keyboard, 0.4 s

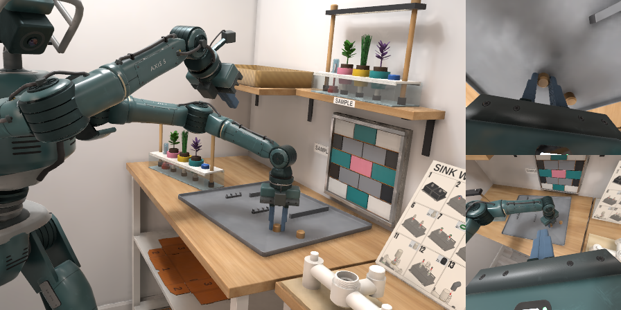R 5 123 1027, 45 62 64, 82 0 -57, 0. L 155 497 1199, -1 100 0, 100 1 -9, 23. Base. Camera 517, 1 24 97, 100 -5 0

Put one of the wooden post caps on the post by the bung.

L> a11 r27 w23 e1 x23
